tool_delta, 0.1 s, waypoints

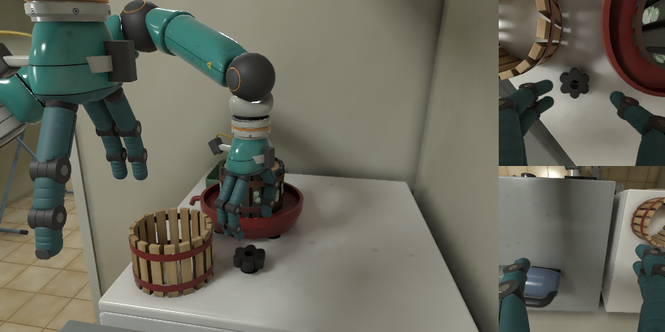R -137 143 316, 0 100 0, 11 0 99, 126, tips 0 -75 146, 12 74 147, -12 74 147. L 2 305 576, 0 100 0, 63 0 78, 70, tips 0 44 145, 12 -43 146, -12 -43 147. Base. Camera 394, 0 34 94, 100 0 0

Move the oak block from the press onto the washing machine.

R500500500 L543553425501500529501t500500500i500500500m500500500 B500500500
